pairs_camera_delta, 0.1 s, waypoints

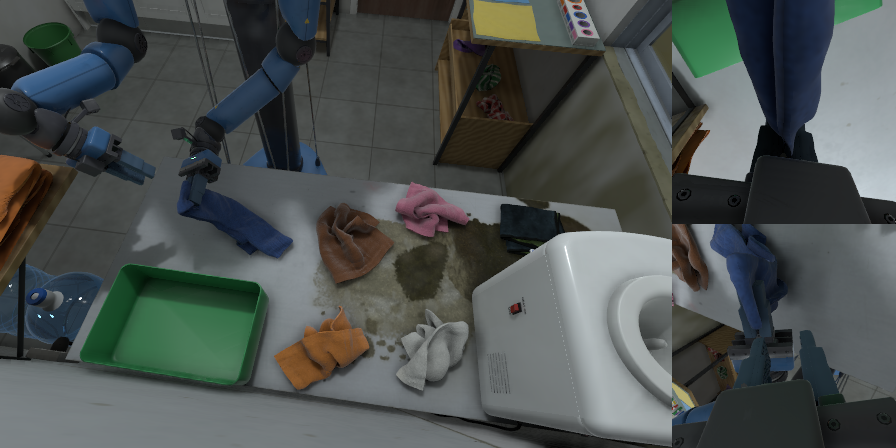R -431 -111 693, 52 34 78, -85 31 43, 30. L -344 -58 742, -1 89 -46, 88 -21 -43, 9. Base. Camera 1540, 2 -46 -89

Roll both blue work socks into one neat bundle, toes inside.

R: position x=+19 y=+6 z=-2 rotation rx=-0.1 ry=+0.4 rz=-1.0 grip=+8 | L: position x=+1 y=+0 z=-1 rotation rx=+0.0 ry=+0.1 rz=+0.0 grip=-3 | base forward=+0 left=+0 turn_left=+0.0
